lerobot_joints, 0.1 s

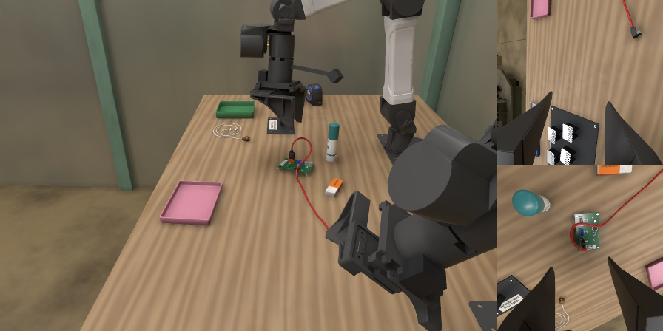R joints 6 7 100 69 82 24, 334 -232 107, 4 14 -99, 30 94 15, 75. L joints -15 -40 141 49 65 69, 277 246 133, 56 -29 -78, -79 11 -60, 75. Camera 379 618 455, 7 -87 -48, -100 -7 -2
{"right_j1.pos": 5.8, "right_j2.pos": 7.4, "right_j3.pos": 100.3, "right_j4.pos": 69.0, "right_j5.pos": 82.3, "right_j6.pos": 23.6, "right_grip.pos": 100, "left_j1.pos": -15.4, "left_j2.pos": -40.1, "left_j3.pos": 140.5, "left_j4.pos": 49.1, "left_j5.pos": 64.7, "left_j6.pos": 69.4, "left_grip.pos": 100}

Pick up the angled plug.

{"right_j1.pos": 6.1, "right_j2.pos": 14.0, "right_j3.pos": 96.0, "right_j4.pos": 72.5, "right_j5.pos": 80.8, "right_j6.pos": 24.8, "right_grip.pos": 100, "left_j1.pos": -11.3, "left_j2.pos": -38.2, "left_j3.pos": 138.6, "left_j4.pos": 50.0, "left_j5.pos": 66.5, "left_j6.pos": 64.6, "left_grip.pos": 100}
